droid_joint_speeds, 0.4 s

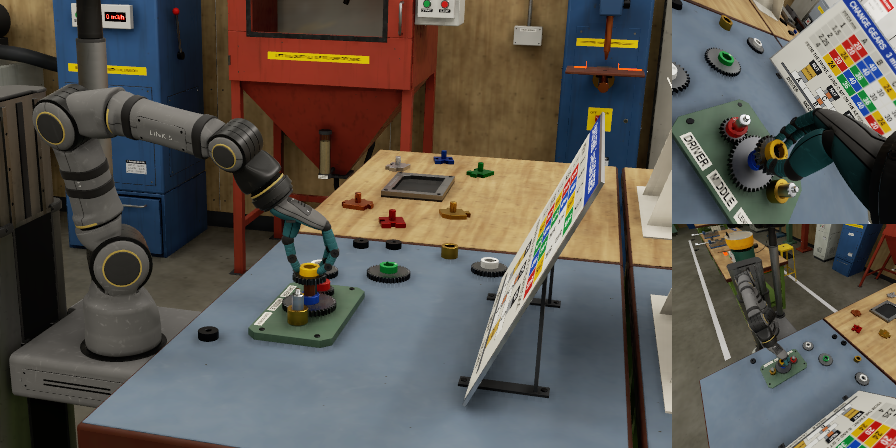R joints -33 -20 -47 113 4 48 -31, 423 -79 82, 0 0 -100, 97 24 0, 24, tips 12 22 104, 20 59 105, 5 58 105. Torso joints 357. Base. Camera 818 -1370 558, -25 92 -29, 96 27 1

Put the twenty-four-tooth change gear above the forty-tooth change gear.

[-0.01, 0.00, -0.03, 0.07, 0.02, -0.07, -0.04, 0.89, 0.000, 0.000, 0.000, 0.000, 0.000, 0.000, 0.000, 0.000, 0.000, 0.000, 0.000, 0.000, 0.000]
